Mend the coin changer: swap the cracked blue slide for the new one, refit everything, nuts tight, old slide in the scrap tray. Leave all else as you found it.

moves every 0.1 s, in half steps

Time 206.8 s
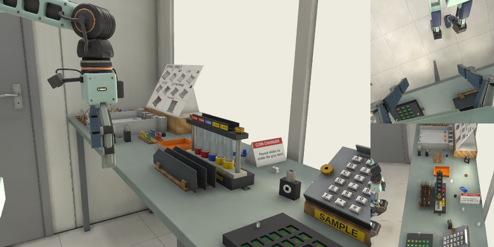C512 R454552403500600500458501591138e370467425

hold
R500496500
R500486500e500484500
R500470500e500468500
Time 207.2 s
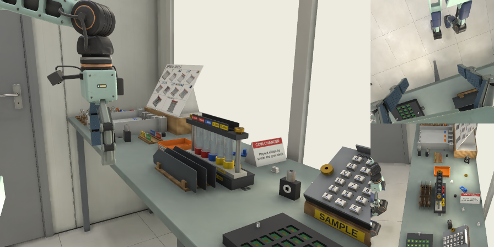C512 R454549403500600500458501591138e370466425

R500458500e500460500
R500450500e498460500
R500450500e498460500
R500456500e500460500
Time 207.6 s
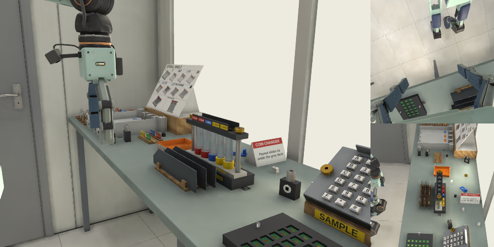C512 R454538403500600500458501591138e369457425

R500462500e502460500
R500464500e502460500
R500462500e500460500
R500460500e500460500
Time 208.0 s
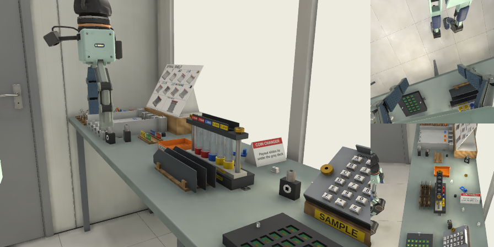C512 R454530403500600500458501591138e370448425

R500462500e500460500
R500462500e500460500
R500466500e502460500
R500478500e502464500
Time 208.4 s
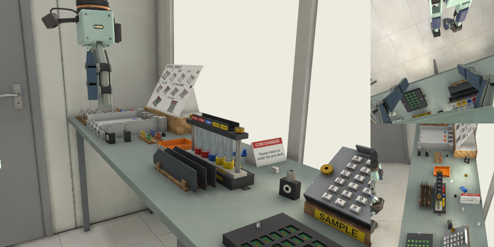C512 R454522403500600500458501591138e370439425

R500492500
hold
hold
hold
hold
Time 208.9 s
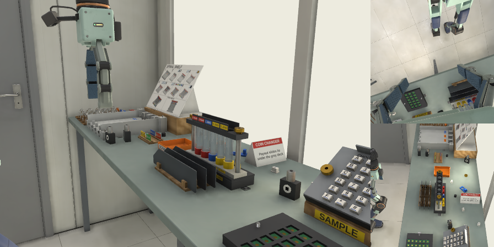C512 R454522403500600500458501591138e370437425

B501500500
B508500500
B520500500
B533500500
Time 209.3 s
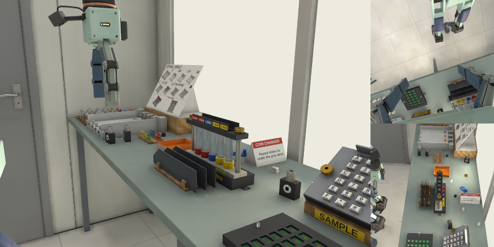C512 R458522405501600500458501591138e373437427

B543500500
B552500500
B558500501
B562500501
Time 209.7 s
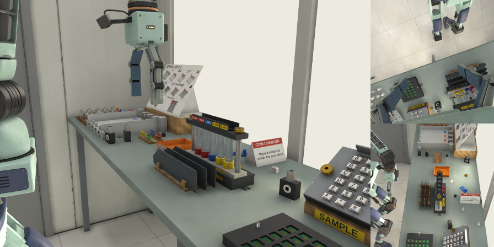C512 R480522415500600500458501591138e393437436

B563500500
B563500500
B558500500
B553500500
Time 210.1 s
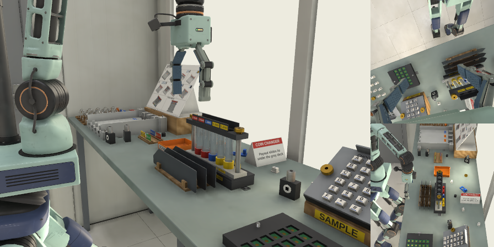C512 R505522427500600500458501591138e418437448

B544500500
B534500501
B523500501
B511500500
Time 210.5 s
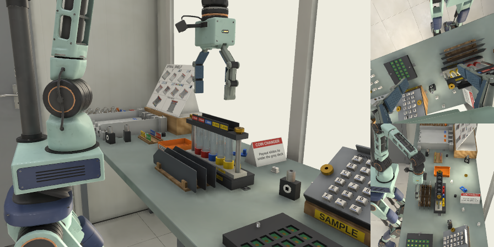C512 R517522433500600499458501591138e432437454

hold
hold
hold
hold
hold
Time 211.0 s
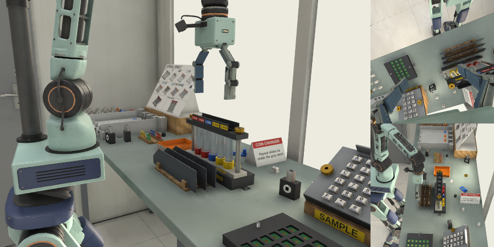C512 R517522432500600500458501591138e433437455

R510506510500536500460
R517512522500572500460
R525516531500594500460
R527516531500602500460
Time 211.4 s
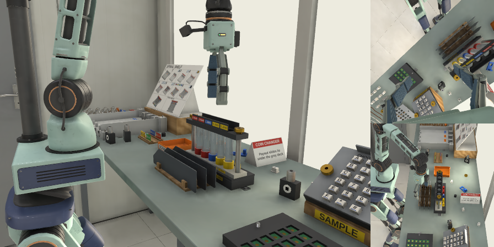C512 R520524437500600499502501600115e436438455

R527516531500606500460
R527516533500610500460
R527518535500608500460
R527518533500606498463
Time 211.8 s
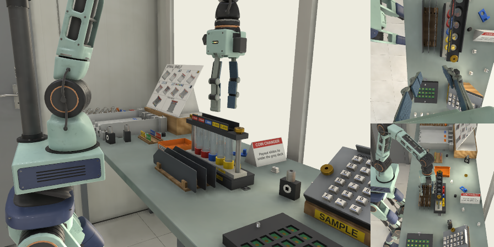C512 R526528444499600499575501566057e442439458

R527516531500608498500
R527516533500608500500
R527518533500610500500
R527518533500608500500
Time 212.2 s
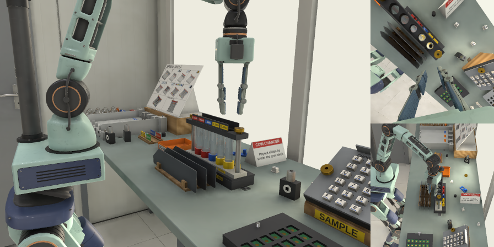C512 R533532451499600499600501491035e448441462

R527516533500610498500
R527516533498608500500
R527518533500606500500
R525516529500598498500
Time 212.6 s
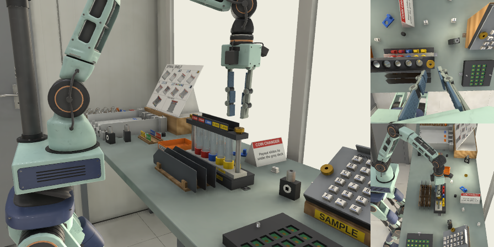C512 R538535458499600499561500421035e454444467

R516508516500562498500
R504502504
R500500500500502500500
hold
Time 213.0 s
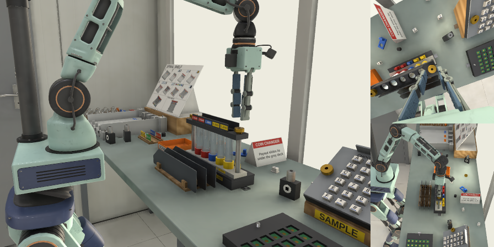C512 R540536460500600499538500407035e456445469

hold
R498522500
R498542500
R498542500
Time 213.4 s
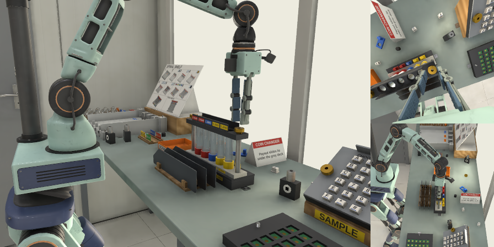C512 R540541460500600499538500407035e457446470

R498532500
R500516500
R500504500
hold
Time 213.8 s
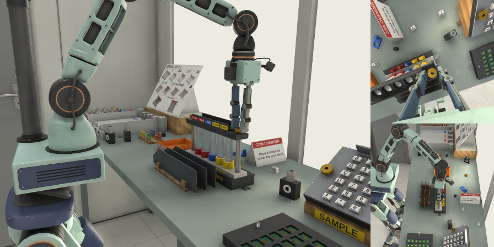C512 R540545460499600499538500407035e458446470

hold
hold
R500500500500500498465
hold
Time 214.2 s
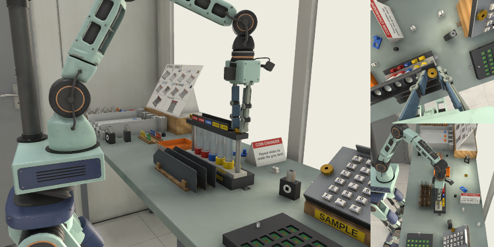C512 R540545460500600499538499408029e458446470

hold
hold
R500500500500492502500
R500500500500452502500
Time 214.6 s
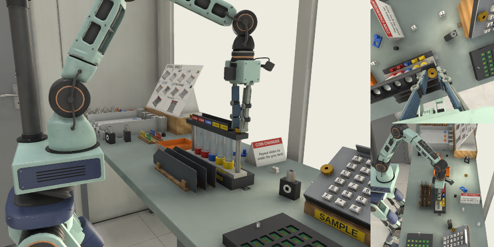C512 R540545460500600499545499411029e458446470

R500500500500408500500
R500500500502390500500
R500500500502386500500
R500500500502386500500
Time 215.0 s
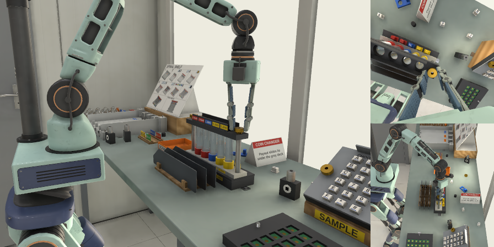C512 R540545461500600499596500472029e458446467

R500500500502386500500
R500500500500384500500
R500500500500386500500
R502500500500386500500
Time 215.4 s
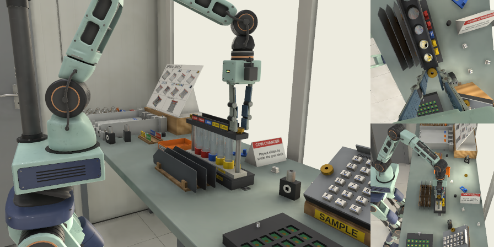C512 R540545460500600499583500556029e457445463

R502500500500386502500
R502500500500386502500
R502500500500386500500
R502500500502384500500
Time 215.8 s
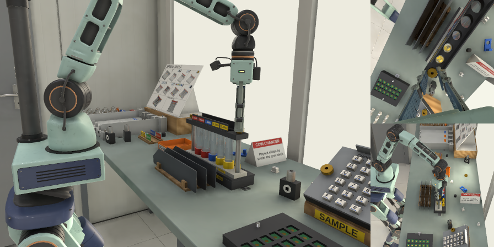C512 R540545460500600499510501600029e458445459

R502500500502388500500
R502500500502388500500
R502500502502386500500
R502500502502386500500
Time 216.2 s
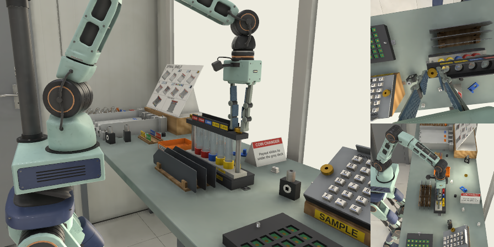C512 R540545460500600499431501572029e458445456

R502500502502384500500
R502500502502386500500
R502500502502386500500
R500500502502388502500
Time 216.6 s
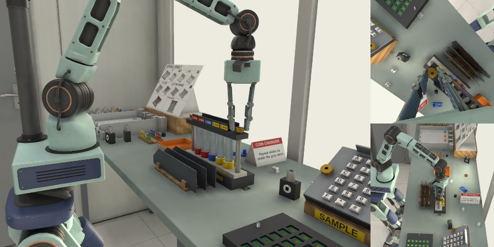C512 R540545460500600499400500494029e458445453

R500500502502384502500
R500500502502384502500
R500500502500392500500e503504476
R500500502500432500500
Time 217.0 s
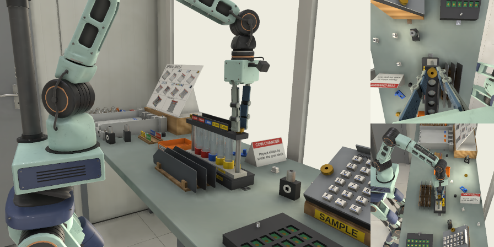C512 R540545460500600499436499424029e458446448

hold
hold
hold
R500500502500500500510
R500500502500500500506
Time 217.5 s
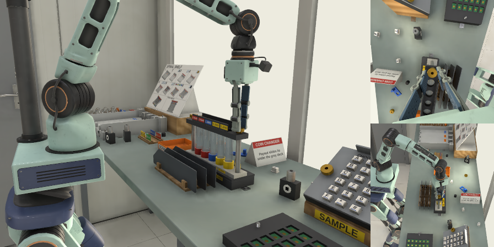C512 R540545460500600499439499421029e458446448

hold
hold
R500490498500526500500
R500472498500572500500
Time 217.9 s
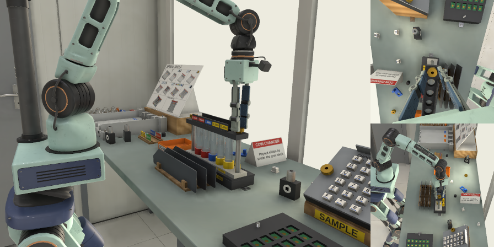C512 R540544460500600499433499426035e458446448

R500470500500604500500
R500484500500610500500
R500498500500610500500
R500500500500610502500
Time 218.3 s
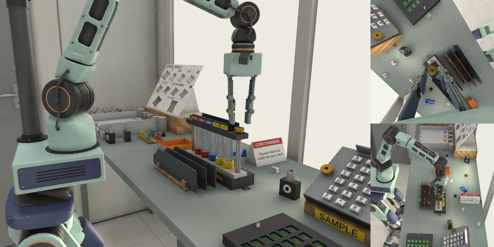C512 R540540460500600500400500498035e456445452

R500500500500608502500
R500500500500610500500
R500500500498610500500
R500500500498612500500
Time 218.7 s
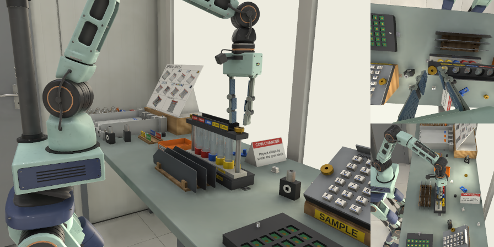C512 R540540460500600500432500573035e457445455

R500500500500610500500
R500500500500610500500
R500500500500610500500
R500500500500610500500
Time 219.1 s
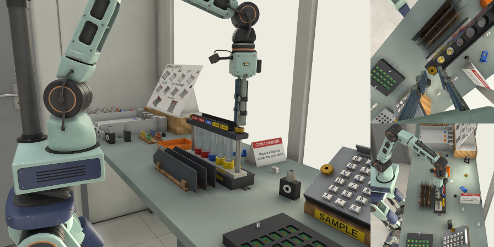C512 R540540460500600500509500600035e456444458

R500500500500610500500
R500500500500610500500
R500500500500610500500
R500500498498610500500
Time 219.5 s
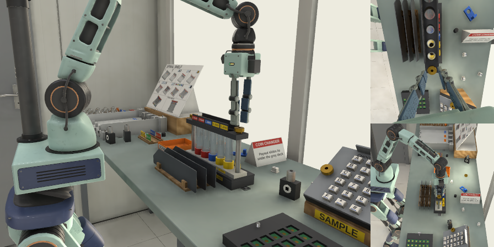C512 R540540460500600500580500560035e456444461

R500500500500612500500
R500500500500610500500
R500500500500610500500
R502500500500610500500
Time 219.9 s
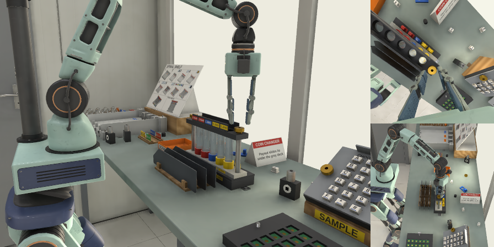C512 R540540460500600500598500480035e456445465

R500500500500610500500
R500500500500608500500e500500508
R500510500498594500500
R500528498500570500500
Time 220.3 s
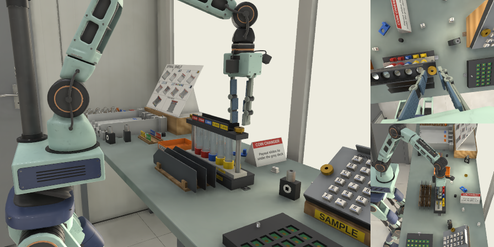C512 R540541460501600499554499416035e456445467

R500532502500542500500
hold
R500502500
R498500500500500500500
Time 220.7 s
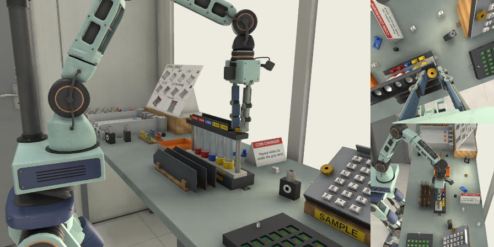C512 R540545460501600499538499407035e457446469

hold
R500500500
R500500500500500500465
hold
R500500500
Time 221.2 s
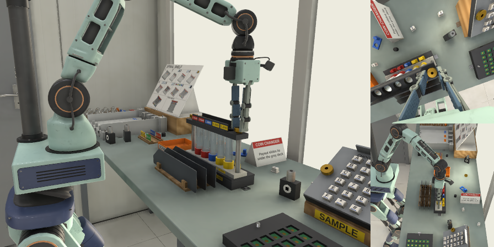C512 R540545460500600499537499407029e457446469

hold
hold
hold
R500500500500474500500
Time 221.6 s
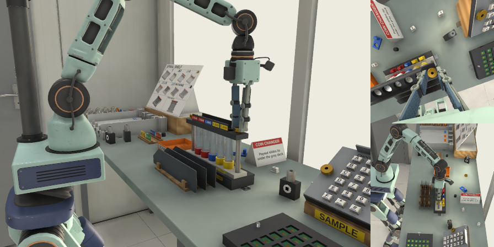C512 R540545460500600499537499407029e457446469

R500500500500426500500
R500500500500396500500
R500500500500386500500
R500500500500386500500
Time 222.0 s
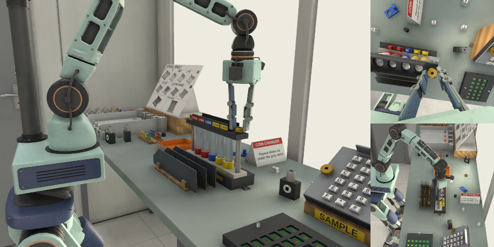C512 R540545460500600499588499452029e457445466

R500500500500384500500
R500500500500384500500
R500500500500386500500
R502500500500386500500
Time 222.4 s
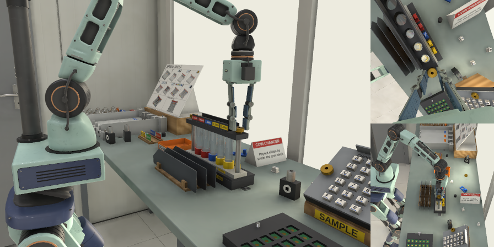C512 R540545460501600499593500537029e457445462

R502500500500386502500
R502500500500388502500
R500500500500384500500
R500500500500386500500
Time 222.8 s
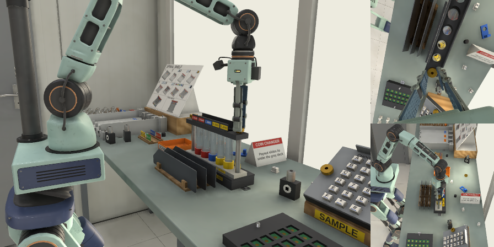C512 R540545460500600499532501595029e458445459

R502500500500384500500
R502500500500386500500
R502500500500386500500
R500500500500388500500
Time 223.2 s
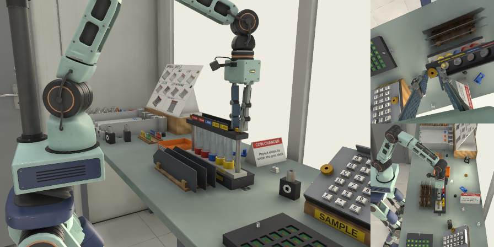C512 R540545460500600499448501586029e458445456

R500500500500384500500
R500500500500386500500
R500500500500386500500
R500500500500386500500e503504476
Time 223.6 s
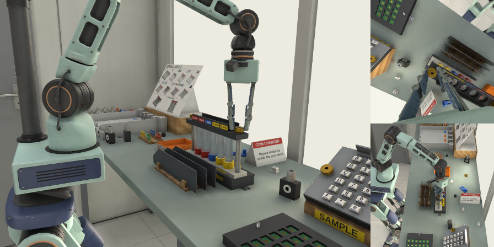C512 R540545460500600499401501515028e458445452

R500500500500386502500
R500500500502386502500
R500500500502386502500
R500500500500412500500
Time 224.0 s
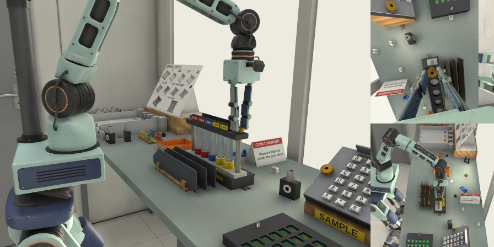C512 R540545460500600499425500434029e458446447

R500500500500458500500
hold
hold
R500500500500500500510
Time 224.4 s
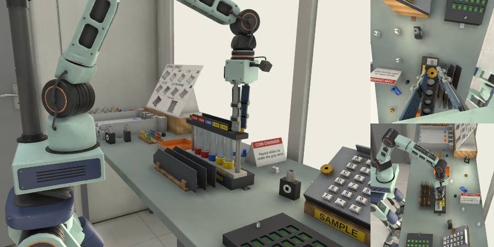C512 R540545460500600499439499421028e459446446

R500500500500500500506
hold
hold
R500496500500508500500
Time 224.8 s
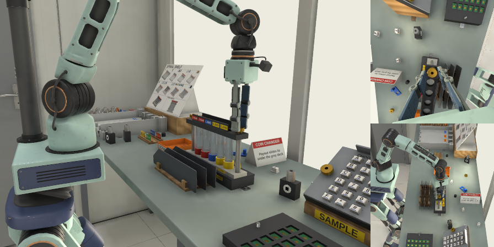C512 R540545460500600499439499421035e459446446

R500482500500550500500
R500470500500592500500
R500478502500608500500
R500492500498610500500
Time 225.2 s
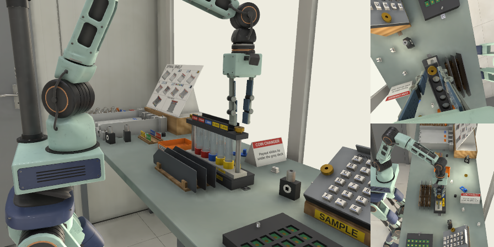C512 R540540460500600500406500466035e457445450

R500498500498612500500
R500500500500612500500
R500500500500610500500
R502500500500610500500
